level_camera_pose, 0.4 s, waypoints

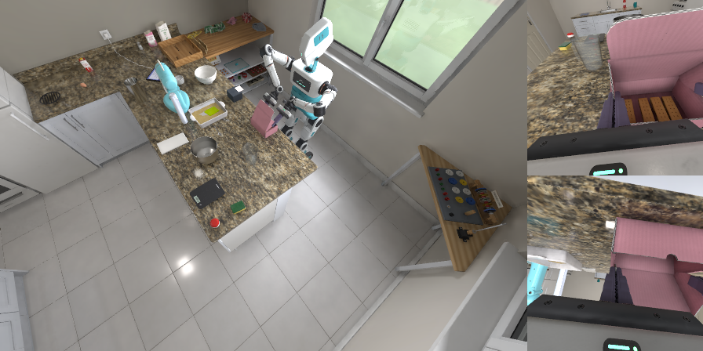R -29 1272 1345, -68 50 -53, 61 -1 -79, 2. L 90 1275 1196, -66 50 -55, -65 -2 76, 2. Base. Camera 1378, 1 88 48, 100 -1 0
R493818586432550447561499421002 L523819549434550445435498576002 B500500500

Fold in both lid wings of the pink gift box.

R493820586429544445560498420000 L523820549431544442435498576000
